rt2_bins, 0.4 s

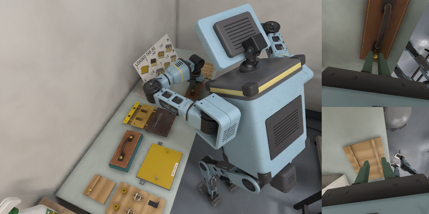R 589 -295 125, 0 0 -100, -83 -56 0, 32. L 417 35 68, 0 1 -100, -82 -57 0, 14. Base. Camera -219 667 877, 58 -34 -74, -55 -83 -4

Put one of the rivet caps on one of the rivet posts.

0 128 128 128 128 128 128 181 128 127 113 128 128 128 255 128 128 128
